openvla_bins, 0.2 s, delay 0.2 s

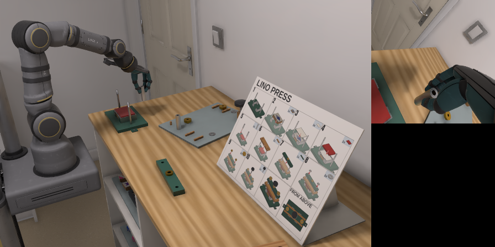R -164 -130 1628, 8 90 43, 73 -34 59, 11, tips 13 26 104, 20 49 106, 6 49 105. Base. Camera 1652, -7 -90 -43

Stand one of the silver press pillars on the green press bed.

99 112 143 126 113 120 0 128 128 128 128 128 128 128 128 128 128 128 128
